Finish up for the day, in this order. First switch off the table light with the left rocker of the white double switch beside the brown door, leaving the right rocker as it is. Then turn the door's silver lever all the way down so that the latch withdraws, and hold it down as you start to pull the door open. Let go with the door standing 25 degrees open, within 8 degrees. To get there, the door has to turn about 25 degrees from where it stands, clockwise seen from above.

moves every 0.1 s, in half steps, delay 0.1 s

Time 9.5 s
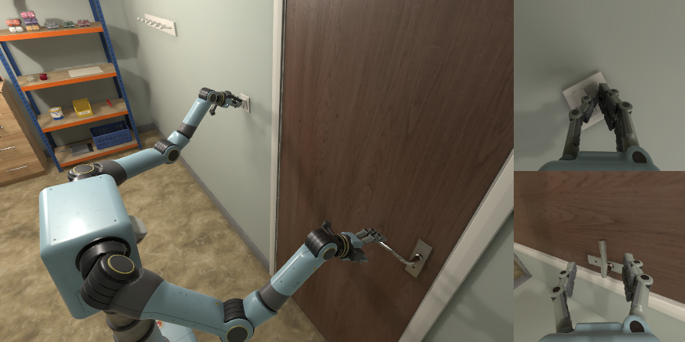C535 R588675393582546533539412525075e482695347 L476639604559544568453450573000e398659517

R504504503
R504504503 L516500510
L506500504
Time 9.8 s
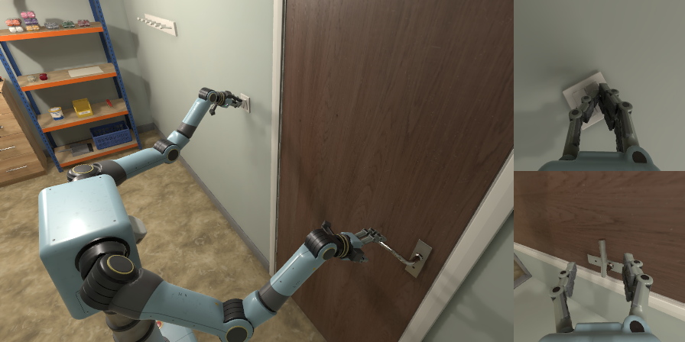C535 R588675393582546533539412525075e482695347 L476639604559544568454450573000e398658517

L490500493
L461500474
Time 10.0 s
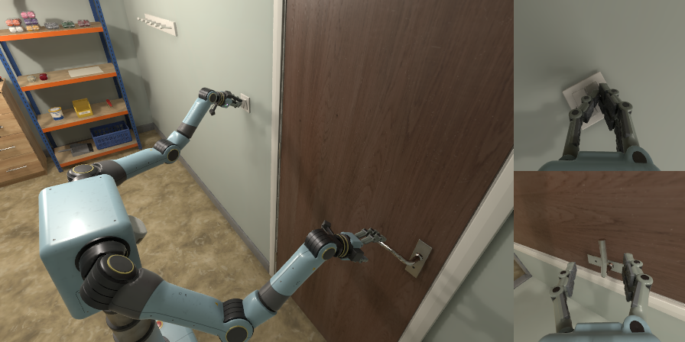C535 R588675393582546533539412525075e482695347 L476639604559543568453450573000e398659517

L431500455500500500540
R497496499 L411498447500500500540
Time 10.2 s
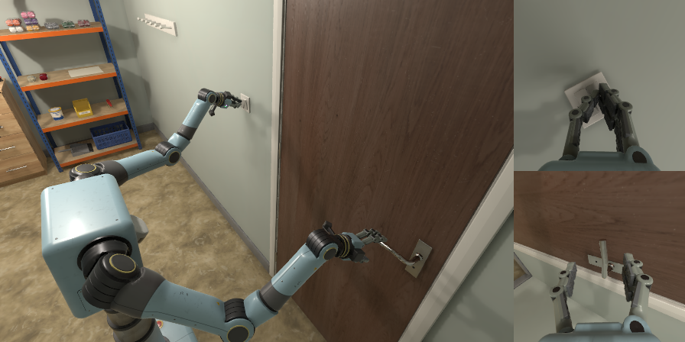C535 R589676393582546533540412525075e482695347 L474639601559543568453450573000e397664517

R496496502 L412500448500500500540
L435500460498500501540
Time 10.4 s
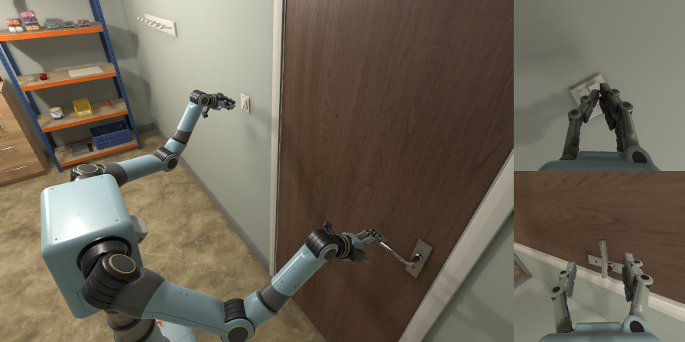C535 R589676394582546533540412525075e482695347 L465639596559543568453450572006e391672519

L459500473498500501540
L482500486498500501540
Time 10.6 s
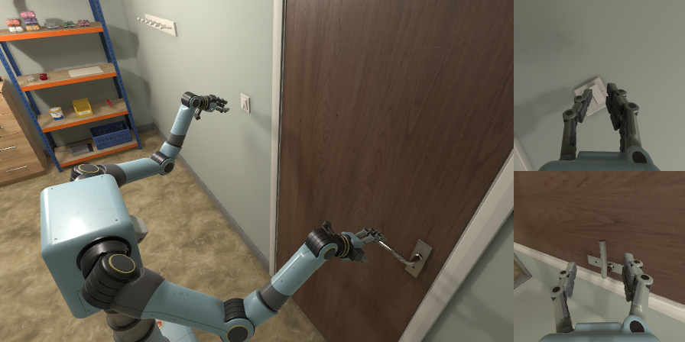C535 R588676394582546533539412525075e482695347 L457639592559543569453450572033e386677520

L493500494499500503540
L499498498500500500540
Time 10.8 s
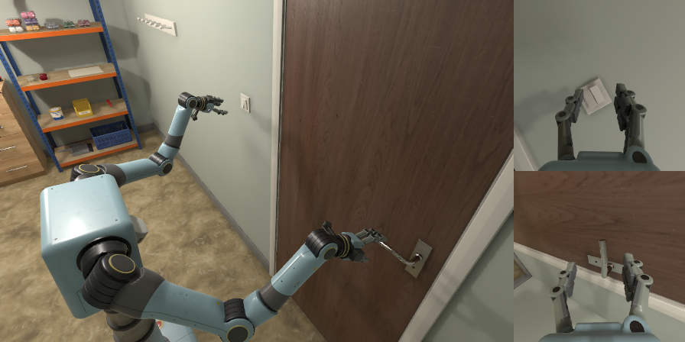C535 R589676394582546533540412525075e482695347 L455639590559543568453450572068e385678521

L499498498500500500529
hold
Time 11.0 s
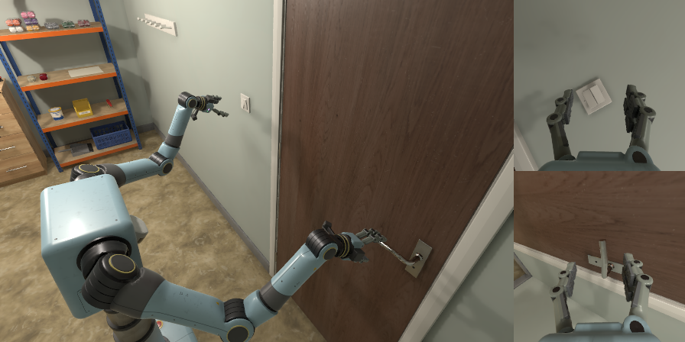C535 R589676394582546533540412525075e482695347 L455639590559543568453450572089e385678521

hold
R510500502500500500463
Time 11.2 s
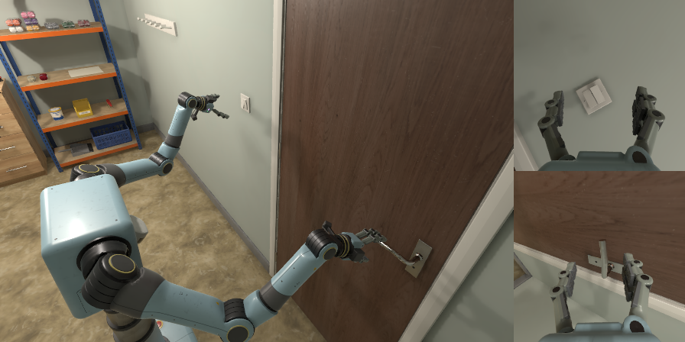C535 R589676394582546533540412525075e482695347 L455639590559543568453450572104e385678521

R522504505
R542510514 L498500501
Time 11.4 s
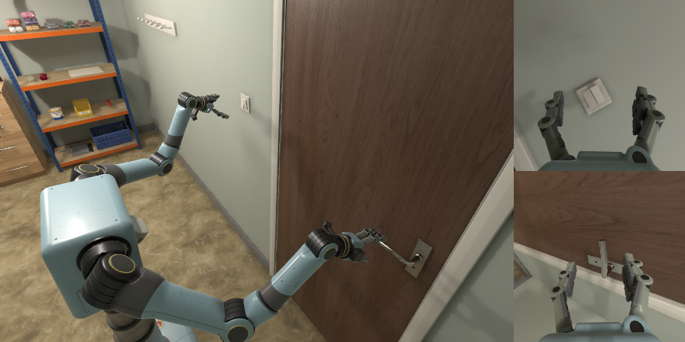C535 R589676394582546533540412525074e482695348 L455639590559543568453450572104e385678521

R555518519
R561524522
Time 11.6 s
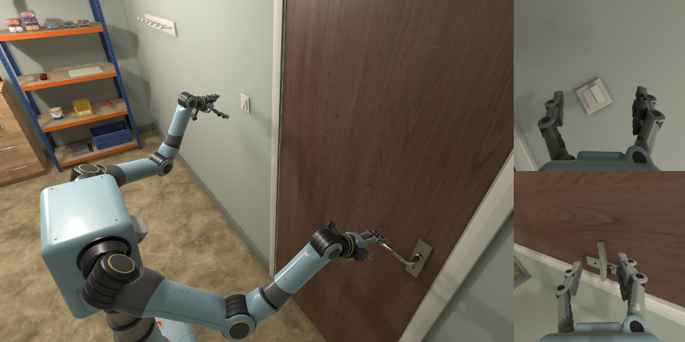C535 R593677395582547533540412525052e484693350 L455639590559543568453450572104e385678521

R561526522
R553524519
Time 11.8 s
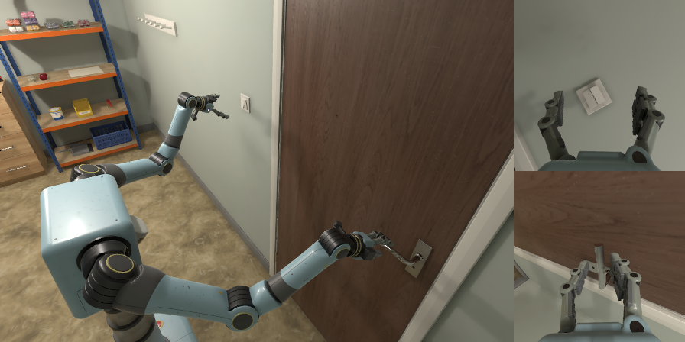C535 R600680397582547533540412525038e486689355 L455639590559543568453450572104e385678521

R541520516499500498462
R527514511
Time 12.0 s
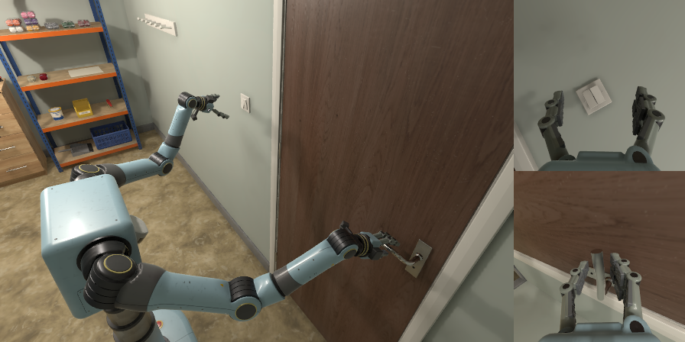C535 R606682399582547533540412525038e487684359 L455639590559543568453450572104e385678521

R517508508 L499498498
R507508501496500497500
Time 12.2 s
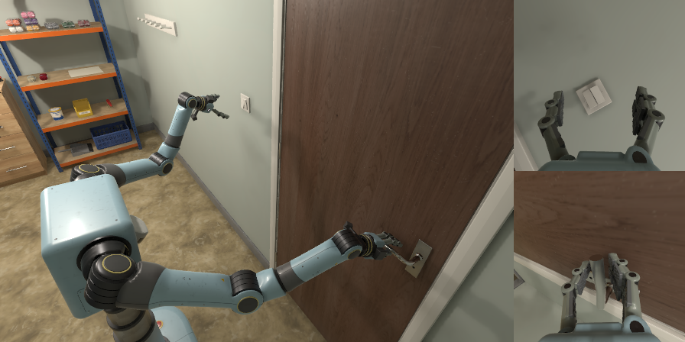C535 R610685401582546533539412526020e489680362 L455639590559543568453450572104e385678521

R503512496490500493500
R502522495483500488500
